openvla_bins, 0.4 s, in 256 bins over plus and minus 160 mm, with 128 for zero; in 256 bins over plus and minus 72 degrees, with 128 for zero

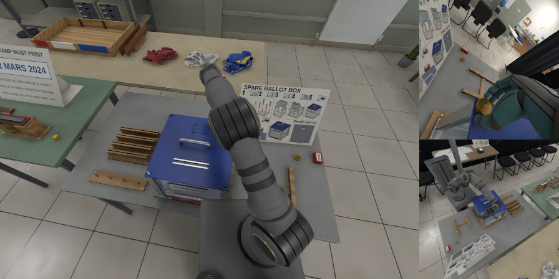R 100 -72 723, 1 56 83, 83 46 -32, 34, tips 13 16 104, 18 63 105, 4 63 105. Base. Head 0 56. Camera 819, 0 -56 -83

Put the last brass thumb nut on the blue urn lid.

128 122 120 128 128 128 129 128 124 128 128 131 128 128 132 128 128 128 128 128 128
